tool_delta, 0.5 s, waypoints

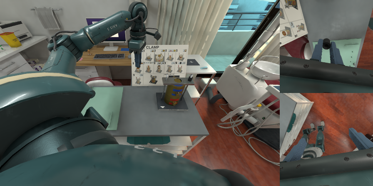R 455 56 -29, 0 100 0, 74 0 -67, 110. L -8 261 481, 0 100 0, -30 0 -95, 19. Base. Head 42 45. Camera 532, 0 71 71, 100 0 0

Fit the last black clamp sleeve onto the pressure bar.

R500500500 L654484499500501497495 B500500500
